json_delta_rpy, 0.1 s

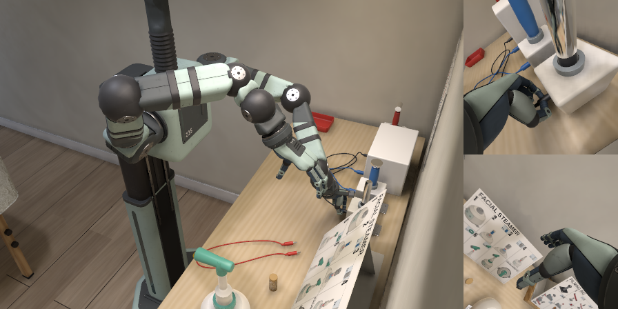R 528 -189 452, 0 0 -100, 100 0 0, 81, tips 13 -10 103, 18 89 104, 3 90 105, -11 90 102. L 565 181 34, 32 -15 -93, 1 -99 17, 1, tips 14 -29 90, 15 -47 92, 5 -38 52, -9 -37 47. Base. Camera 745 -864 1073, -39 69 -61, 88 47 -4

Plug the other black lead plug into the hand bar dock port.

{"left": {"position": {"x": -6.5, "y": 1.7, "z": -0.9}, "grip": 0.00}}
